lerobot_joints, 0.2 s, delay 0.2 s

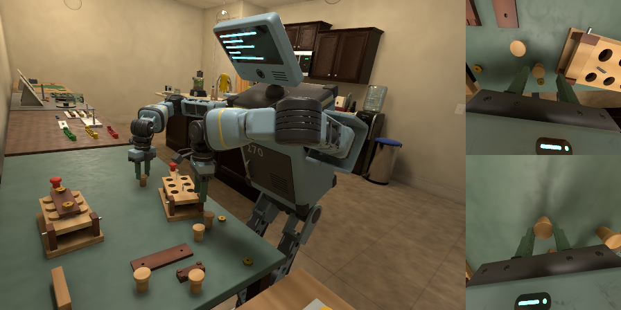R joints 113 68 -102 110 -94 79 -69, 450 -367 54, 0 0 -100, -93 -37 0, 36. L joints 131 15 -108 107 -77 73 71, 410 14 127, 0 0 -100, -29 -96 0, 55. Torso joints 435. Base. Camera 831 620 512, -64 -71 -31, -76 64 10
{"right_j1.pos": 113.3, "right_j2.pos": 67.7, "right_j3.pos": -101.9, "right_j4.pos": 109.9, "right_j5.pos": -94.3, "right_j6.pos": 78.6, "right_j7.pos": -69.2, "right_grip.pos": 33, "left_j1.pos": 131.1, "left_j2.pos": 14.5, "left_j3.pos": -108.0, "left_j4.pos": 107.2, "left_j5.pos": -76.8, "left_j6.pos": 72.5, "left_j7.pos": 70.9, "left_grip.pos": 50, "t1.pos": 435.5, "forward.pos": 0.0, "left.pos": 0.0, "turn_left.pos": 0.0}

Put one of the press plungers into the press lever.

{"right_j1.pos": 113.1, "right_j2.pos": 67.7, "right_j3.pos": -102.0, "right_j4.pos": 109.9, "right_j5.pos": -94.3, "right_j6.pos": 78.5, "right_j7.pos": -69.2, "right_grip.pos": 0, "left_j1.pos": 127.3, "left_j2.pos": 19.0, "left_j3.pos": -110.5, "left_j4.pos": 93.6, "left_j5.pos": -77.4, "left_j6.pos": 73.7, "left_j7.pos": 53.4, "left_grip.pos": 50, "t1.pos": 435.7, "forward.pos": -0.1, "left.pos": 0.0, "turn_left.pos": 0.0}
